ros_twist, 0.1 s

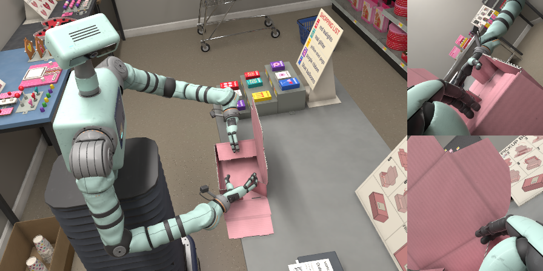R 464 -104 876, 29 95 -6, 95 -29 11, 81, tips 13 -5 103, 18 90 104, 3 89 105. L 474 74 862, 8 -36 -93, 9 93 -35, 48, tips 13 -9 105, 18 -69 105, 3 -70 106. Base. Camera 349 -1020 1832, 1 78 -63, 99 -11 -12

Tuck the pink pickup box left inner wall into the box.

right_twist: {linear: {x: 0.000, y: 0.000, z: 0.000}, angular: {x: 0.00, y: 0.00, z: 0.00}}
right_gripper: {position: 0.081}
right_thumb: {thumb_x: 0.000, thumb_y: 0.000, thumb_z: 0.000}
right_index: {index_x: 0.000, index_y: 0.000, index_z: 0.000}
right_middle: {middle_x: 0.000, middle_y: 0.000, middle_z: 0.000}
left_twist: {linear: {x: 0.013, y: 0.008, z: -0.037}, angular: {x: 0.34, y: -0.36, z: 0.08}}
left_gripper: {position: 0.046}
left_thumb: {thumb_x: 0.000, thumb_y: -0.013, thumb_z: 0.000}
left_index: {index_x: 0.001, index_y: -0.017, index_z: 0.000}
left_middle: {middle_x: 0.000, middle_y: -0.021, middle_z: 0.001}
cmd_vel: {linear: {x: 0.000, y: 0.000}, angular: {z: 0.00}}
